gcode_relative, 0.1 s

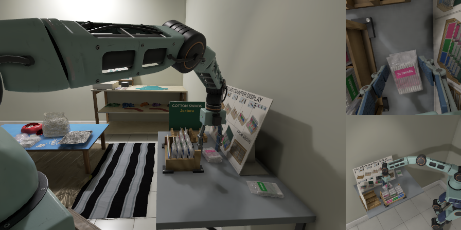R 718 20 37, 2 3 -100, 78 -63 0, 73. Base. Camera 43 -283 400, 76 58 -28, 61 -79 3

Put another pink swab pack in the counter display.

G91 G1 X0.2 Y-0.1 Z-0.9 A0.0 B0.0 C0.0 S54.5
